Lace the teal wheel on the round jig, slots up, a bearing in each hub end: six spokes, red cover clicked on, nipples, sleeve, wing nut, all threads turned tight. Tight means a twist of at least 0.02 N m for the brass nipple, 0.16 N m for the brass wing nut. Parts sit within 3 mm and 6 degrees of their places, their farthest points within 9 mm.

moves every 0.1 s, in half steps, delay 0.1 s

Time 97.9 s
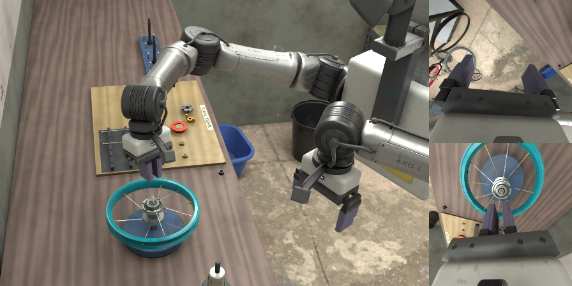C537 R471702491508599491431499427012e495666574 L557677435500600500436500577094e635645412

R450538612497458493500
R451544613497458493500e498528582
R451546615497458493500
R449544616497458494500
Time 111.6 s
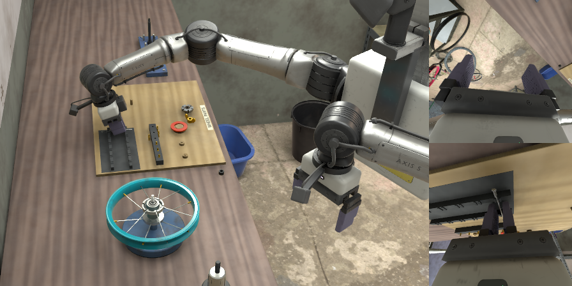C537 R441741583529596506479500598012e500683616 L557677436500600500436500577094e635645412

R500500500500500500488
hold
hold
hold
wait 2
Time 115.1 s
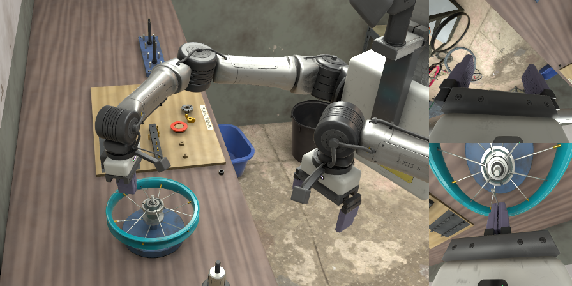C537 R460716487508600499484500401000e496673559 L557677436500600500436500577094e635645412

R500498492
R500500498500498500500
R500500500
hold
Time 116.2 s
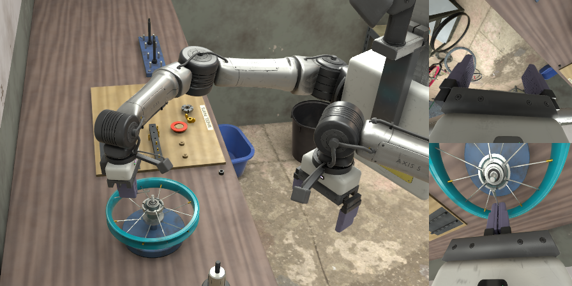C537 R461718485508600499489500401000e496675557 L557677436500600500436500577094e635645412

R498530500498500502500
R496526501
R492518502500500502500
R490510500501500504500
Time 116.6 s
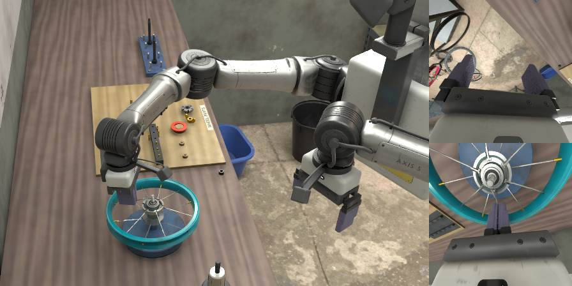C537 R460723486507600499488500401000e496677558 L557677436500600500436500577094e635645412

R492506500501500506500
R494506499502500510500e503488504
R496506501501500514500e500486508
R500504500501500514500
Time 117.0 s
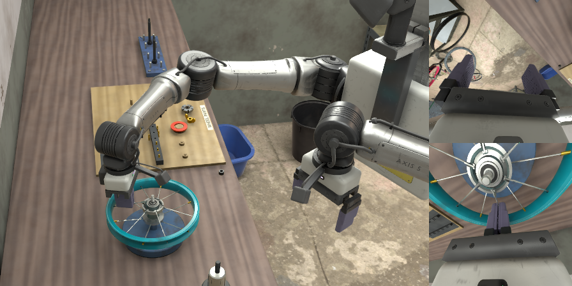C537 R458724486502600500488500401000e496676558 L557677436500600500436500577094e635645412

R500504502502500510500
R502502500501500506500
hold
hold
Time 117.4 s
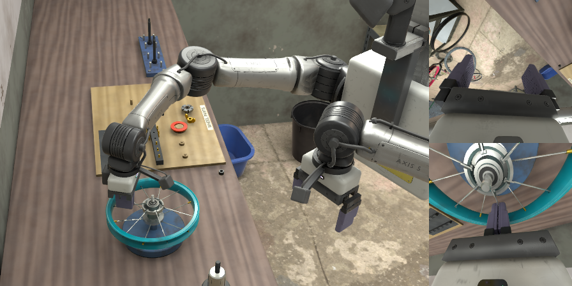C537 R458725486495600501488500401000e496675559 L557677436500600500436500577094e635645412

hold
R500502500500500500512
hold
hold
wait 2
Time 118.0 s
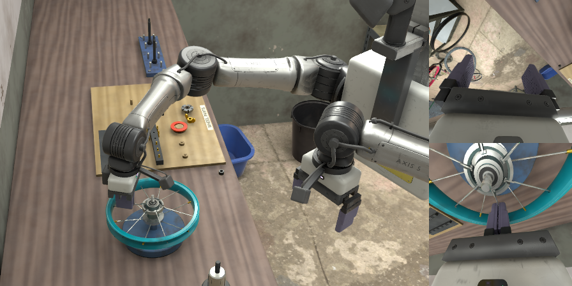C537 R458725486496600501489500401002e496675559 L557677436500600500436500577094e635645412

hold
hold
hold
hold
hold
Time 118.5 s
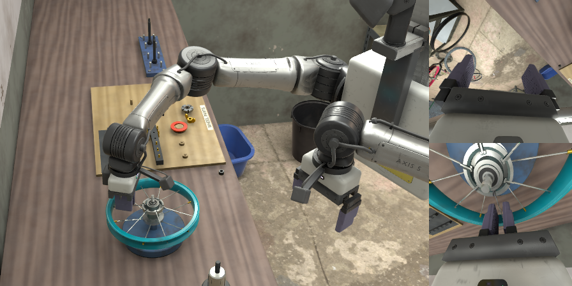C537 R458725486495600501489500401012e496675559 L557677436500600500436500577094e635645412

R500494500
R500488500500500500540
R501474506500500500540
R505464517500496500540
R511454547500488500540
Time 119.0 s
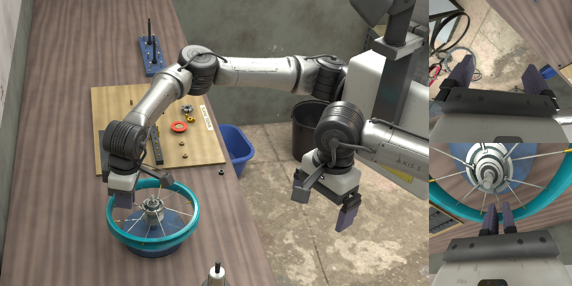C537 R459720487495600500489500401012e496673561 L557677435500600500436500577094e635645412

R517452576500480500540
R521462598500476498540
R525476607500476498540
R528496613502476498500
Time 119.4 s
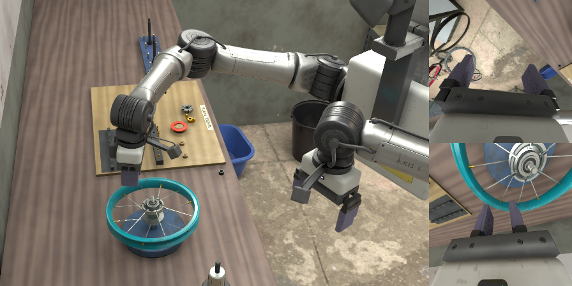C537 R463712505496600499505499400046e494670582 L557677436500600500436500577094e635645412

R529512617502478498500
R529522619501478496500
R530526621501478496500
R530528621502478498500e533524620
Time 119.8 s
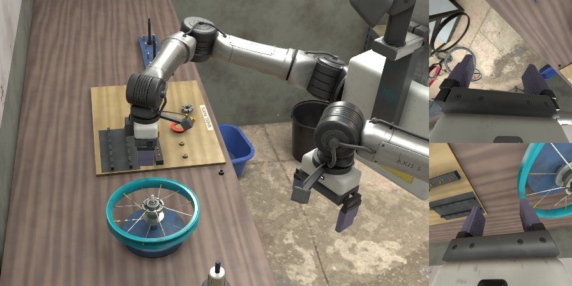C537 R469716529497600499521500402068e497674607 L557677436500600500436500577094e635645412

R530528621502480498500e541526616
R529528619502480498500e545530607
R527528619502480498500
R527528619502480498500
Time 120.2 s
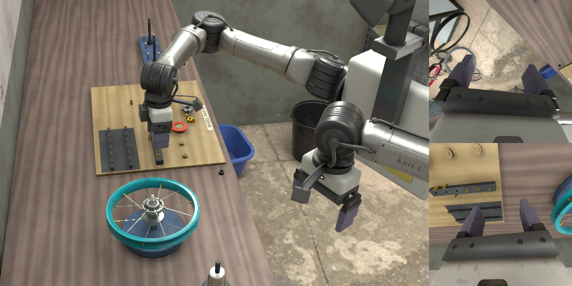C537 R474721551498600499533500406068e507680630 L557677436500600500436500577094e635644412

R529528617502480498500
R528526613502480498500
R525524605500482498500
R521520590500484498500
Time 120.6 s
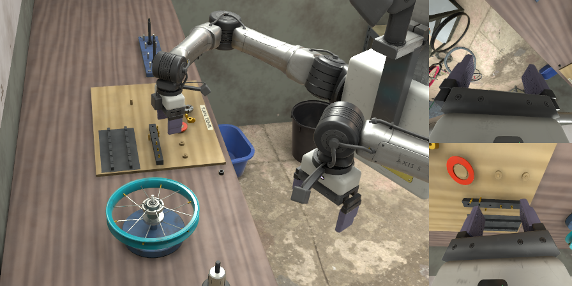C537 R480726575499600500546500411068e521688648 L557677436500600500436500577094e635644412

R518516574502486498500e555530544
R513512555502490500500
R507508537500494500500
R504504522
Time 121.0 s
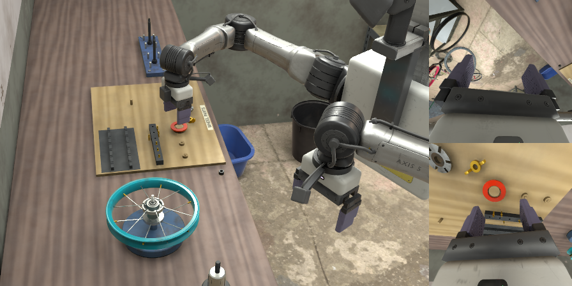C537 R483729589500600500554500416068e531693656 L558677436500600500436500577094e635645412

R502502510502498500500
hold
R500500500500500500500
hold
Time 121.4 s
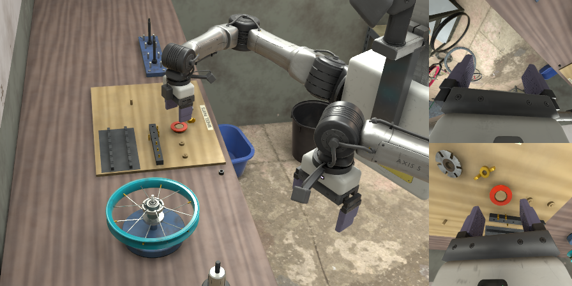C537 R484730591500600500555500417068e531693656 L557677436500600500436500577094e635645412

hold
hold
R500506500
R500516500
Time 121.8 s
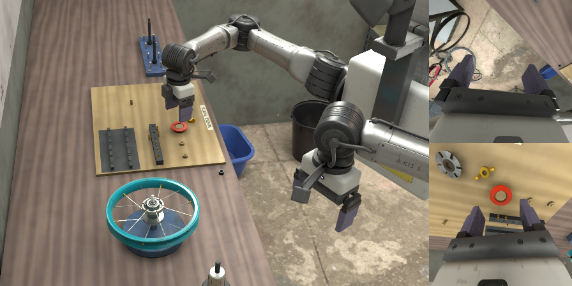C537 R484730591500600500555500416068e532693657 L557677436500600500436500577094e635645412

R502532500
R502544500
R504546499
R502540500
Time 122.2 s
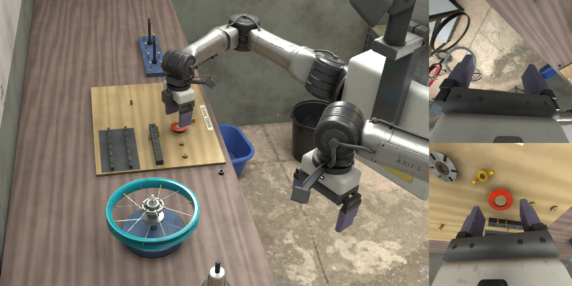C537 R484738591500600500555500416068e532693657 L557677436500600500436500577094e635645412

R502526502
R500512502
R500504500
hold
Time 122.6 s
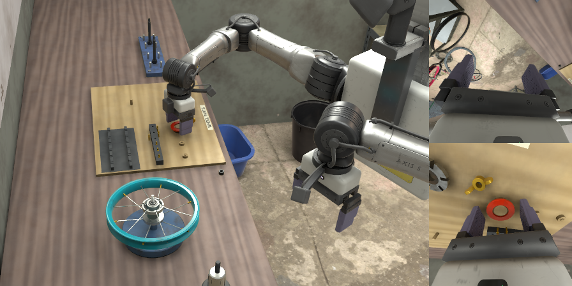C537 R484741591500600500555500416068e532693657 L557677436500600500436500577094e635645412

hold
R500500500500500500460
R500500500500500500460
R500500500500500500460
R500498500500500500460
